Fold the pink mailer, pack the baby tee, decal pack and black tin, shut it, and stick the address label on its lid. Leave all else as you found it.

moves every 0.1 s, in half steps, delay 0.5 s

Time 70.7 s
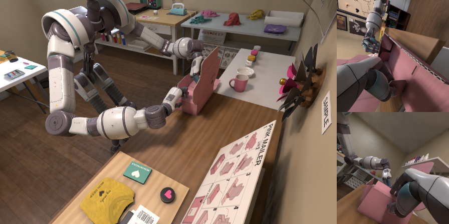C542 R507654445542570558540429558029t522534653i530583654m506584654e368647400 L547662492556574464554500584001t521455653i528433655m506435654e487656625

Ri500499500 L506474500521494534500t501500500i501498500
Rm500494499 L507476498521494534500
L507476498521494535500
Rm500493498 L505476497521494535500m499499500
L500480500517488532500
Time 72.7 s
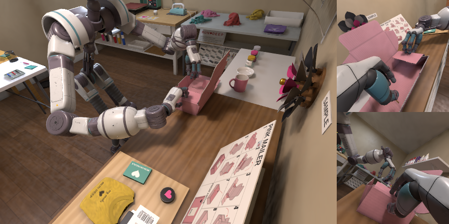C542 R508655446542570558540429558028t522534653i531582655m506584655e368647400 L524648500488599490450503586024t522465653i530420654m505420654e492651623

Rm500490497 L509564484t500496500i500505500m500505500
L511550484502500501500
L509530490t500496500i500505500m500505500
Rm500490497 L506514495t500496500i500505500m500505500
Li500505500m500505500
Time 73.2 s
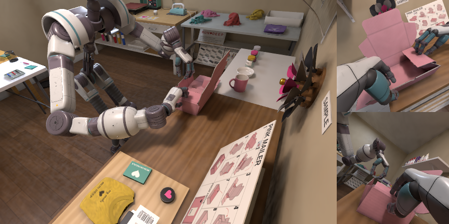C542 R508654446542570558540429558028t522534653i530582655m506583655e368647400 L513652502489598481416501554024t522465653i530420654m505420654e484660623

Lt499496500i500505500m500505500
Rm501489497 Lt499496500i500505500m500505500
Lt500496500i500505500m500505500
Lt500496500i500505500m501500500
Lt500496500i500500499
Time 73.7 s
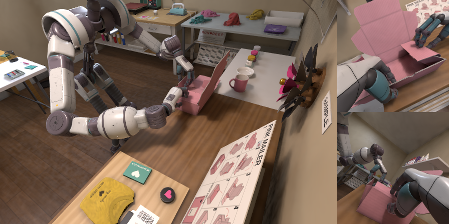C542 R508654446542570558540429558028t522534653i529582655m505583654e368647400 L515663500489598482415500553015t522460653i530426655m505425654e480664623

L502502499t500497499i500504499m500503499
L506504495501500502500t501489496i500510496m500507497
Rm501490498 L511504491503500505500t502481493i499516494m500510496
L516504490505502506500t503478491i499515493
L516504490503502505500t503477491i499514494
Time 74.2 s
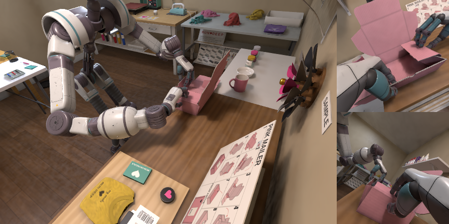C542 R508654446542570558540429558028t522534653i529582655m506583654e368647400 L515663499489598482415500553002t521455653i530433655m505431655e480664623

L513506491
Rm500490497 L508506494501500502500t503478492
R500514500m500491497
hold
hold
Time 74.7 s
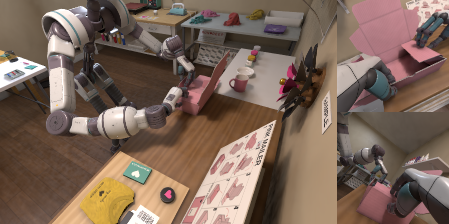C542 R508654446542570558540429558028t522534653i529582655m506583655e368647400 L516663499486598484415497553000t521453653i529435654m506434654e482663621

Rm501492497
Rm501493497
hold
R502514501494498507500m500493498
R503516503488496511500
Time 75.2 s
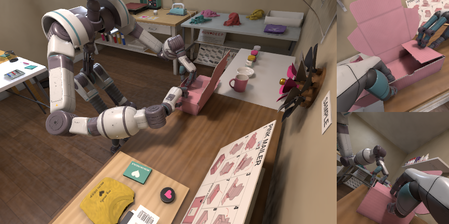C542 R508654446542570558540429557027t522534653i529582655m506581654e368647400 L518663498485598485416495553000t521453653i530435654m506434654e483663619

R504520507480496517500
R505526510472496523500
R507532512465496525500m501494500
R509540513464496529500e539442474 L503506497
R508550515464496531500
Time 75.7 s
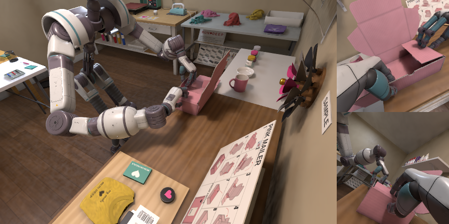C542 R508654446541571557540430558028t522534653i529582655m506582653e368647399 L518663498485598485416495553000t521453652i530435654m505434654e483663619

R508560515462498530500m501494502
R507562512462500530500i501499500
R504566507461500532500t500499500i501500500m500502506
R502578507463500533500t500503500i500497500m500507506
R501590504463500533500t500505499i500496499m499509505
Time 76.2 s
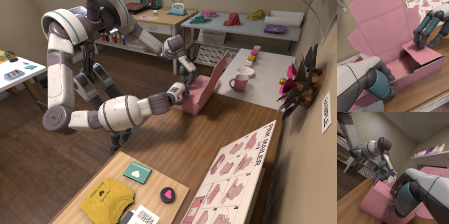C542 R508653446529586541547450572027t522534653i530583654m506581651e374635393 L518663498485598485415495553000t521452652i530435654m505434654e482663619

R508508494502500501500t501507499i500496500 L508508494i499516493m501507497
R507510492510500495500i500495501
Rt501509498m500503501
Ri500495499m500499500 L500506500
Rt500504499i500498499m500500501
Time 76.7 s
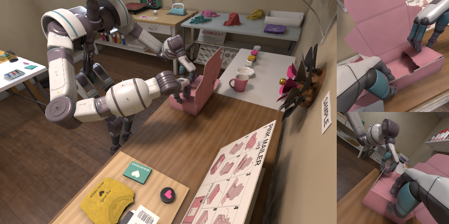C542 R510654449513598514554481582026t521533653i530583654m506576649e386623391 L517663498485598485415496553000t522451652i530434655m505433654e482663619

hold
R501504498 L501504498
Ri500498500 L501500498t503483494i501512495
R501500498 Lt501493498i500505498m500502499
R498498499 L501498498t500501500i499500500m500499500
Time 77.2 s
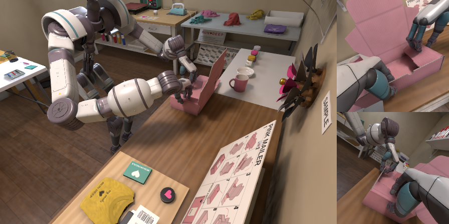C542 R511654448512598516554480582027t521535653i529581654m506585653e386624391 L518663497485598485415495553000t521452652i528435654m506434654e483663619

R498498499498500499500 Li499499500
L498498499m500499500
R500500500m500499499 Lt500500499i500499500m500499500
Rt501506499i500496499 L499496502t501502500i500497500m500497500
L504476507t501506500i500492500m500492500
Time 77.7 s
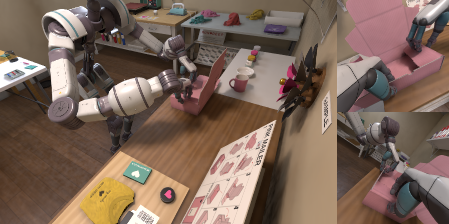C542 R511654448512598515554481582028t521534653i529581654m506585654e387623391 L519663498485598485415495553000t521453653i529434654m506434654e483663619

L507450512t501511500i501489500m500489500
L511430518501506498500t500511500i501488500m500489500
Rt500504499 L513426519504514495500t500507500i501492500
L518442516505528489500t500502500m500496500
Ri500497499 L522468509508540486500t500499500
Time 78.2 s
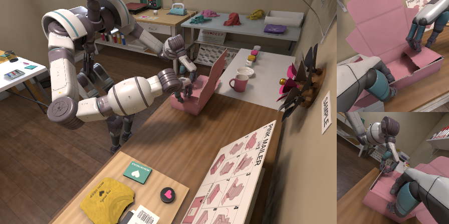C542 R511653448512598514554481582027t521535653i529581654m506585654e387623391 L518662497485598485416495553002t521455653i528433655m506432654e483662618

L525486506509548484500
L526490504510552482500
L525488506510554482500
L524490505510554482500
L522492504508552480500
